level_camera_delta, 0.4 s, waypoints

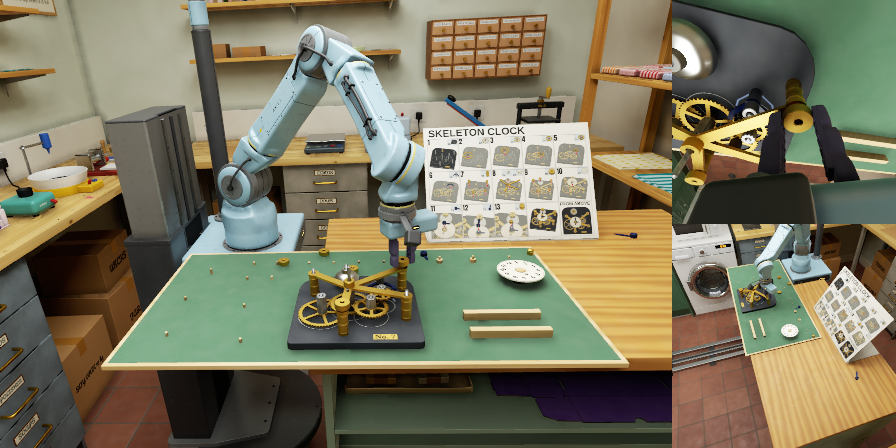R 99 389 759, 0 100 0, 93 0 37, 24. Base. Camera 482, -2 38 93, 100 5 0

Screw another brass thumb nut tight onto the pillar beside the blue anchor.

R497502498500493501515 B500500500
